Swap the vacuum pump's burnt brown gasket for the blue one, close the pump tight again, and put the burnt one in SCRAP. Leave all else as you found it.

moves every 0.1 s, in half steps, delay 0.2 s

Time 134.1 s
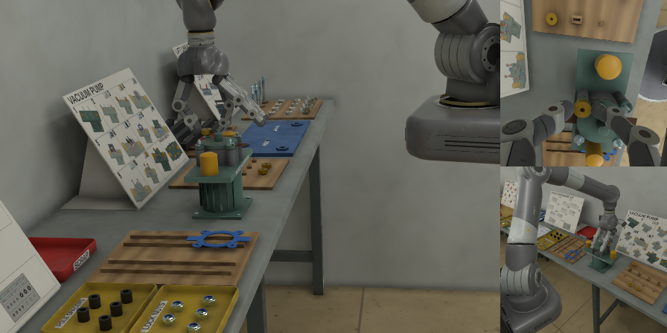C515 R471584654499600500597501478022t500474676i530621660m500520679r470625657e549475607

Ri500497502m500493497r500493506
R500500500498478501500i500497503r500492506
R500500500499436498500i500497502r500492506
R501500502500404500500t500504499i500495504r500492505
R501500502500394500500r500493505
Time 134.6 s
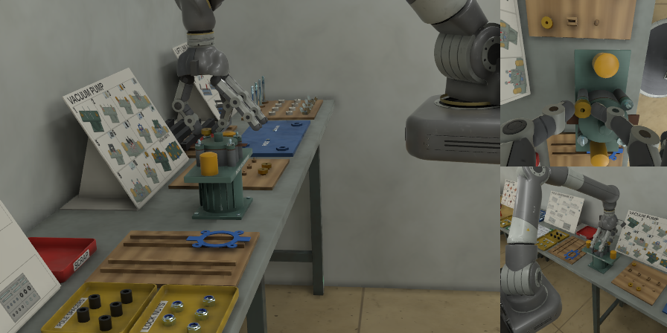C515 R471585653500600500598500480020t500476676i530618663m500519678r470618663e549475607

R501498502500392500500i500495503
R498498501500392500500i500498501
R500500500500394500500i500499501
R500498500500394500500i500496502
R500500500499392498500i500497502r500499500
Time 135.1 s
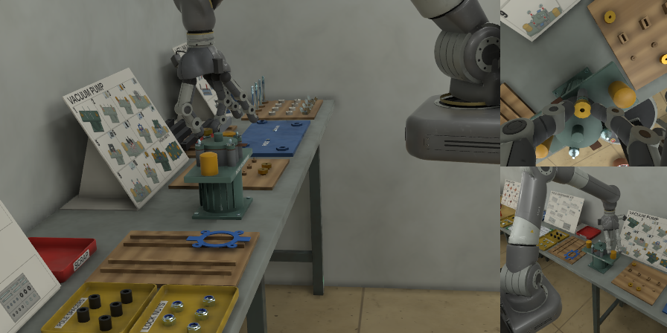C515 R471584654500600500570500572020t500476676i530612667m500519678r470609669e551471618

R500500500499392498500i500500499
R500498500498394501500i500499500
R500498500498394501500
R500500500500394500500
R499500498500394500500
